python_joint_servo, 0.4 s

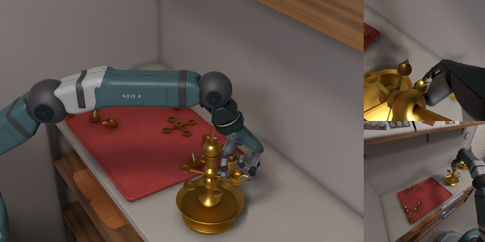R joints 37 45 44 67 -16, 605 -406 153, -27 -1 -96, 89 -39 -24, 28, tips 15 17 125, 15 77 126, 7 43 68. Torso joints 491. Base. Camera -29 -1129 930, 46 70 -55, 83 -55 0
arm.servo_j([0.648, 0.780, 0.773, 1.174, -0.280])
arm.gripper.move(0.028)
arm.move_thumb(0.015, 0.017, 0.125)
arm.move_index(0.015, 0.077, 0.126)
arm.move_middle(0.007, 0.043, 0.068)
torso.move(0.491)
base.move(0.000, 0.000, 0.000)

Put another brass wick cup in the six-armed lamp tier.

arm.servo_j([0.641, 0.820, 0.649, 1.233, -0.313])
arm.move_thumb(0.015, 0.016, 0.125)
arm.move_middle(0.007, 0.044, 0.074)
